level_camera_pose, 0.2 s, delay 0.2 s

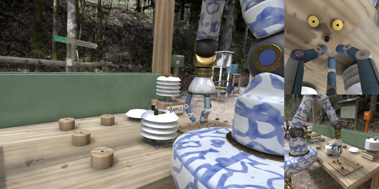R 212 192 710, 0 100 0, -75 0 -66, 22, tips 0 -19 147, 16 9 147, -17 10 147. Camera 266, 1 16 99, 100 -4 0
R553548428500600500425500434022t500500500i500500500m500500500

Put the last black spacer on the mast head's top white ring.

R557553430500600500430500429022i499500500m500499500
